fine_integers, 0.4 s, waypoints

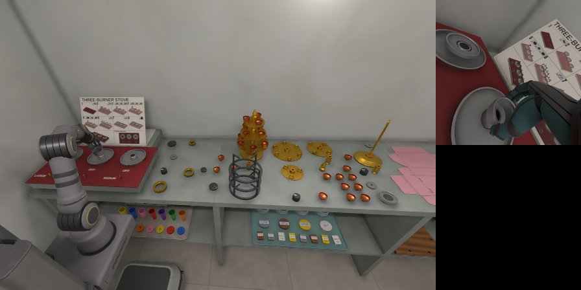R 506 227 997, 0 -1 -100, 92 38 -1, 51, tips 13 7 105, 18 70 105, 3 71 105. Base. Camera -298 -568 1678, 78 9 -61, 8 -100 -4
50571,22719,99723,17450,26095,-194,5140,1318,653,10465,1819,7025,10513,293,7080,10514,0,0,0

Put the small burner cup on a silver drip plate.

50556,22681,99523,17448,26099,-175,3654,1304,2008,10356,1770,6090,10438,319,6522,10424,1,6,0
